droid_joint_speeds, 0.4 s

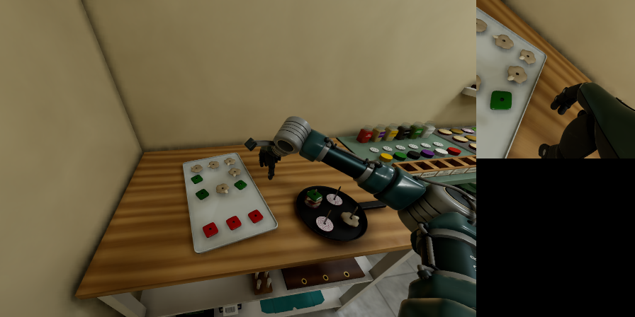R joints 69 60 -61 107 56 -79 47, 580 -244 953, -2 -1 -100, 100 -7 -2, 55, tips 15 11 125, 24 82 126, 6 82 125, -10 40 66, -21 40 59. Torso joints 639. Base. Head -14 37. Camera 137 -26 1374, 77 -19 -61, -25 -97 0

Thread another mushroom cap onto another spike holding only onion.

[0.12, -0.60, -0.13, -0.63, -0.06, 0.18, -0.32, 0.42, 0.000, 0.000, 0.000, 0.000, 0.000, 0.000, 0.000, 0.000, 0.000, 0.000, 0.000, 0.000, 0.000, 0.000, 0.000, 0.000, 0.000, 0.000, 0.000, 0.00, 0.00]
